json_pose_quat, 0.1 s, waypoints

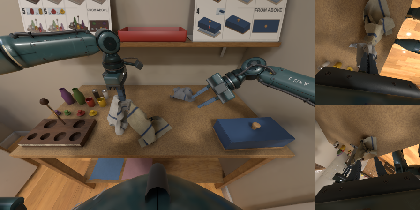R 466 -172 222, -1 74 -68, -63 -53 -57, 38. L 472 149 236, 1 0 -100, -100 0 -1, 3. Base. Head 0 41. Camera 113 0 509, 75 0 -66, 0 -100 0
{"right": {"position": [0.466, -0.172, 0.222], "rotation": [0.379, -0.863, 0.306, 0.138], "gripper": 0.038}, "left": {"position": [0.472, 0.149, 0.236], "rotation": [0.003, -0.706, 0.709, -0.001], "gripper": 0.003}, "base": [0.000, 0.000, 0.000], "head": [0.001, 0.722]}

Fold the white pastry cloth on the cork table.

{"right": {"position": [0.465, -0.131, 0.219], "rotation": [0.370, -0.829, 0.382, 0.175], "gripper": 0.045}, "left": {"position": [0.472, 0.148, 0.236], "rotation": [0.002, -0.705, 0.709, -0.003], "gripper": 0.000}, "head": [-0.004, 0.721]}
